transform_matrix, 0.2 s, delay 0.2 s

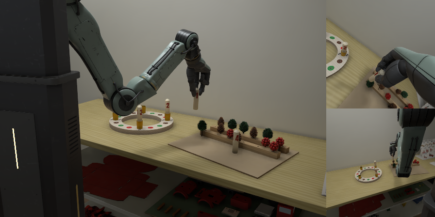R 541 -331 209, 3 -1 -100, 96 -29 3, 11, tips 20 41 148, 31 70 150, 8 73 150, -13 52 68. Base. Camera -813 -559 506, 93 26 -26, 27 -96 1
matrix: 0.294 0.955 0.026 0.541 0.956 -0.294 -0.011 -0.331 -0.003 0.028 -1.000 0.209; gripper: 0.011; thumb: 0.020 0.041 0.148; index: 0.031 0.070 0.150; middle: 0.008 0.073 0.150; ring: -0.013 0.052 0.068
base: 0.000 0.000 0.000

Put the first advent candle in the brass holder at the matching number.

matrix: 0.282 0.959 0.033 0.601 0.959 -0.282 -0.007 -0.249 0.003 0.034 -0.999 0.220; gripper: 0.000; thumb: 0.021 0.060 0.142; index: 0.029 0.059 0.146; middle: 0.007 0.063 0.145
